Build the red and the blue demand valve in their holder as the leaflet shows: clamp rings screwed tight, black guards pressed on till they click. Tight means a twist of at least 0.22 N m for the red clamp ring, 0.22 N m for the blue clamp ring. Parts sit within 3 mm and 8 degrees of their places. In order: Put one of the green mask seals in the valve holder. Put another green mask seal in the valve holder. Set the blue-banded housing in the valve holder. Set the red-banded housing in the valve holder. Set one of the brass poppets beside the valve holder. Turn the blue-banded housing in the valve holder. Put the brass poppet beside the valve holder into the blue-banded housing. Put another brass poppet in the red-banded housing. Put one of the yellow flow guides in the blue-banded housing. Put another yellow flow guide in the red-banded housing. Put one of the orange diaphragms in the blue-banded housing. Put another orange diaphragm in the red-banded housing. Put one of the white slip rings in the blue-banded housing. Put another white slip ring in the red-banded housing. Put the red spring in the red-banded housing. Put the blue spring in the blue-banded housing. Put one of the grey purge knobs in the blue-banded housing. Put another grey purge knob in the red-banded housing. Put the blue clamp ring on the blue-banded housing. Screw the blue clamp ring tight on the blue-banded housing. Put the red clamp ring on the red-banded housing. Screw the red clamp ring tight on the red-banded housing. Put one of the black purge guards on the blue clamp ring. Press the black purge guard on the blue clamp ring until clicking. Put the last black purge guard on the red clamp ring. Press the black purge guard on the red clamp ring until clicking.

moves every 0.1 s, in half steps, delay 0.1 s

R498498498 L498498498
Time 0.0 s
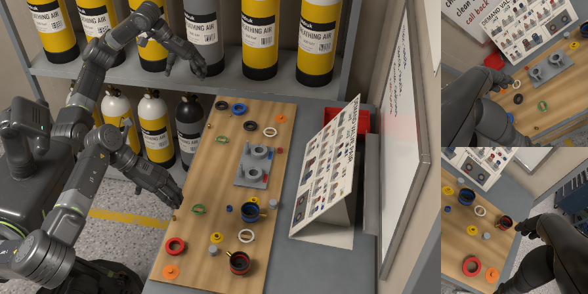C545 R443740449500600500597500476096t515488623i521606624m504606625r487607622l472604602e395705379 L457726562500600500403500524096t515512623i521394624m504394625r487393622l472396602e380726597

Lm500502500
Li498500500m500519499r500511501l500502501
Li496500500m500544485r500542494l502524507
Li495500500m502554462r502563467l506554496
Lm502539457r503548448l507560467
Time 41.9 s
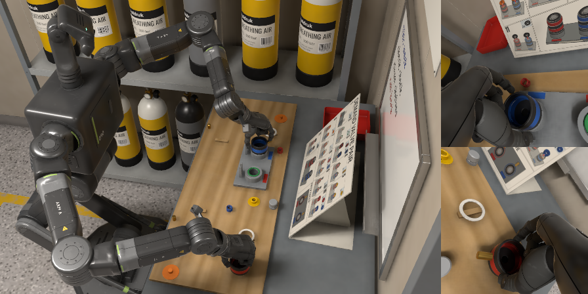C545 R495792429500600500594500534034t515513624i515581625m506544569r491540561l479539555e398740401 L517787543500600501407500463047t515495624i515411626m506456568r490460561l478460555e471710604

R500488500 L500490502r500500502l501501503
R500478502t501512499m500500497r499501497l500500498 L498480502r500500502
R502464514500496500500 L492468508500496500500m500500501r500500502l501500502
R503454532500492500500m500500497 L480462518500492500500r500500502
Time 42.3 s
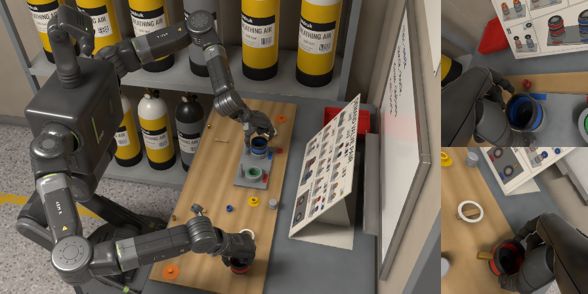C545 R495790429500600500594500534034t515513624i515581625m506544565r490541558l479540553e398739401 L517785543500600501407500463048t515496624i515411626m506456574r490460563l479462558e471710605

R509452560500486500500m500501498r500501499l500501499 L459466537498482500500r500500502l500499501e485476530
R512456584500482500500 L439478559498474500500l500499501e481478540
R514466600500480500500e549488521 L426490570500470500500r500500501e481486546
R515472604500480500500r500501499l500501499 L422496572500468500500e479492549
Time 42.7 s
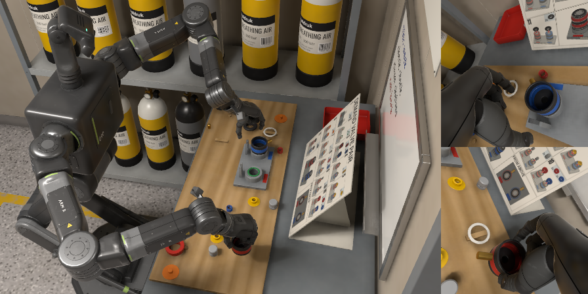C545 R497781442500600500590500543035t515513624i515581625m506545563r490541557l478541552e402737402 L508780551500600500413500450048t515496624i515411626m506456574r490460566l479461559e468705610

R517478608500478500500 L418502572500468502500
R517484608500478500500 L418506574502468502500
R517486606500480500500 L420510572502468502500
R515488606500480500500 L420514570500468502500
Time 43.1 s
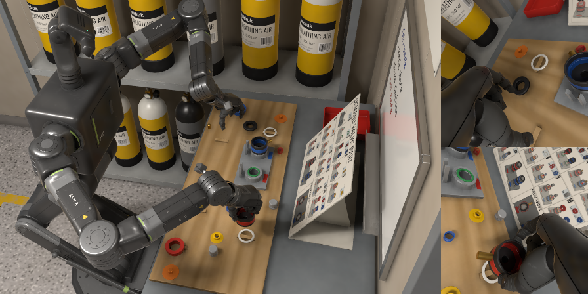C545 R501778463500600500583501556035t515513624i515581625m506545563r490542556l478542551e414736409 L492780565500600500426500433048t515496624i515411626m506456574r490460566l479461560e463705620

R515490608500480500500e559496551 L420522568500468502500e477514541
R515492606500480498500e559494555 L426528566502468500500
R517496606500478498500e557500559 L437536556502470500500
R517498606502478500500e556502565 L449542543500476502500
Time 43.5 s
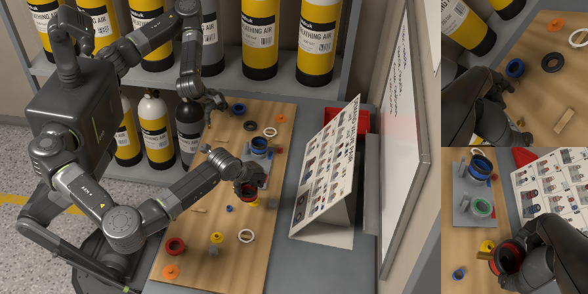C545 R504776485500600499574501567035t515513624i515581625m506545563r490542556l478542551e425735419 L477785578500600500442500418048t515496624i515411626m506456574r490460566l479461560e459708629

R517500608502480500500e556502571 L469538525500482502500
R515500604500480498500e552500573 L486528512502488500500
R512506592500482498500 L494514504502494500500
R510506574500484498500
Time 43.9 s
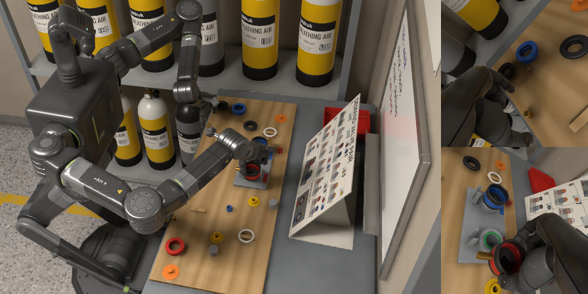C545 R508777507500600500563501577035t515513624i515581625m506545563r490542556l478542551e436736432 L472792583500600500452500412048t515496624i515411626m506456574r490460566l479461560e459713632

R507508552500488500500 L496498498
R503508532
R500506514502498500500
hold
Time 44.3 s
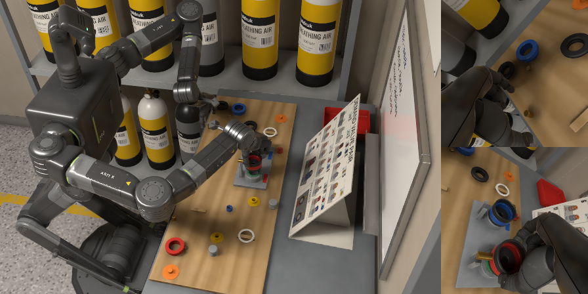C545 R510779517499600499558501582035t515513624i515581625m506545563r490542556l478542551e441737442 L471792583500600500452500412048t515496624i515411626m506456574r490460566l479461560e459713631

hold
R498496498500500498500
hold
hold
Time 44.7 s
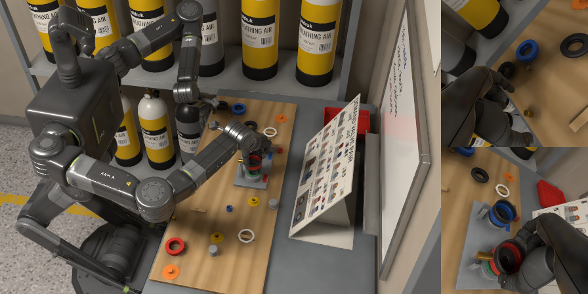C545 R510779517500600500558500582035t515513624i515581625m506545563r490542556l478542551e441738442 L471792583500600500452500412048t515496624i515411626m506456574r490460566l479461560e459713631

hold
hold
R496498496 L498498496
R496498494
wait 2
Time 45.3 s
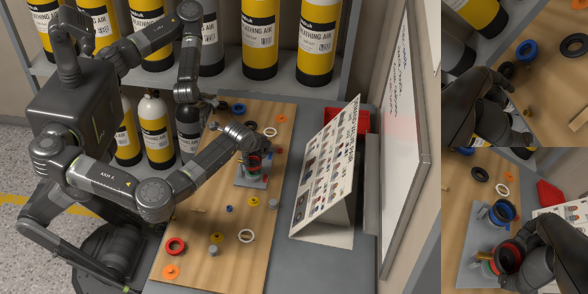C545 R510780516500600500558500582035t515513624i515581625m506545563r490542556l478542551e441738442 L472792583500600500452500412048t515496624i515411626m506456574r490460566l479461560e459713631

hold
R498502500 L498502498t500496500i500503500
R498508500 L498508498t500490500i500508500
R500514500 L498516498t500488500i500511500
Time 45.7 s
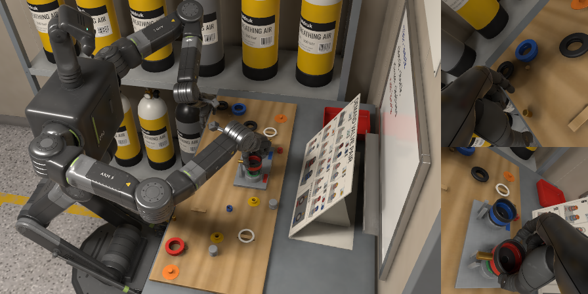C545 R510780516500600500558500582035t515513624i515581625m506545563r490542556l478542551e441738442 L472793583500600500452500412044t515494624i515413626m506456574r490460566l479461560e459713631

R500516498 L498520500t500489500i500511500
R498518498 L498522500t500490500i500512500
R496518498 L496520500t500491500i500512500
R496516498 L498514498t500492500i500506500
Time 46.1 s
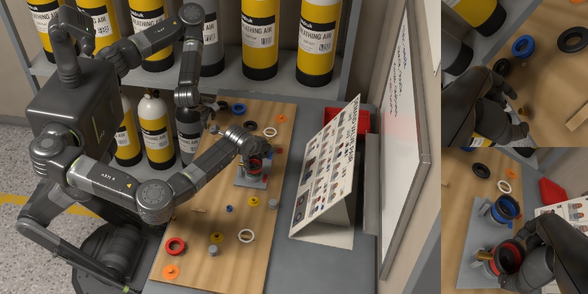C545 R510784516500600500558500582035t515513624i515581625m506545563r490542556l478542551e441740442 L472798583500600500452500412023t515480624i515428626m506457574r490460566l479461560e460716630

R498512498 L498508498t501500500i500504499
R498508498 Lt501495499i501508498m500500499r500500499l500500499
R498506500 Lt500497500i500501500m500500501r500500501l501500500
Lt500497500i500502500m499500500r500500499l500500499
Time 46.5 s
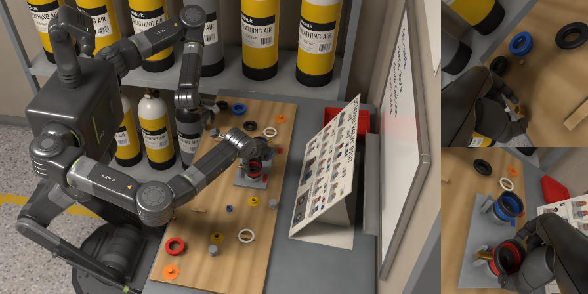C545 R510787516500600500558500582035t515513624i515581625m506545563r490542556l478542551e441742442 L472799583500600500452500412012t516474624i516436625m506457573r490460566l479461559e461717630

Lt499500501i499497501m500500501r500500501l500500501
hold
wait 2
Rt500506500i500494500 Lt500492500i500506500
Rt499500500i500499500
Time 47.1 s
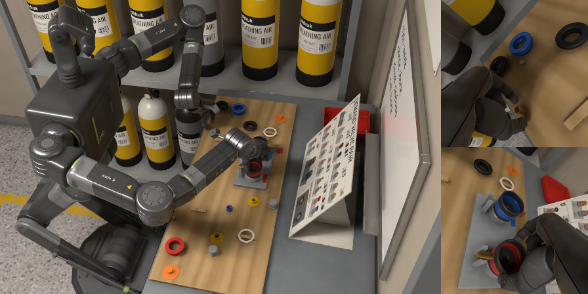C545 R510787516500600500558500582035t515513624i515581625m506545563r490542556l478542551e441742443 L472799583500600500452500412013t515473625i515434626m506457574r490460567l479461560e461717630

Rt500499500i500501500 Lt500492499i501507499
Rt500499500i500502500 Lt500497499i500505499r500500499
Rt500498500i500502500 Lt500497499i500503499m500500499l500500499
Rt500497500i500503500 Lm500500498r500500498l500500498
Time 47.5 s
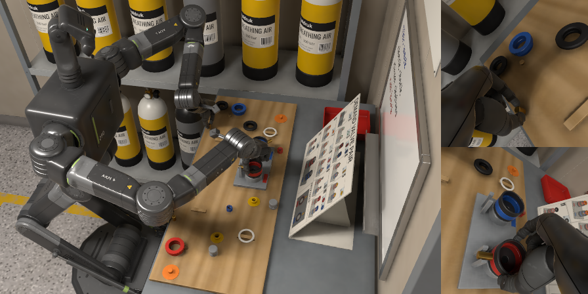C545 R510787516500600500558500582038t515511624i515583625m506545563r490542556l478542551e441742443 L472799583500600500452500412002t515465625i516441625m506457574r490460566l479461560e461717630

Rt500493500i500506500m500499504r500500503l500499503
Rm500498507r500499504 Li500501500m500500498r500500498
Rt500497500m500499507r500497504l501498506 Ll501500499
Rm500500506r500499505
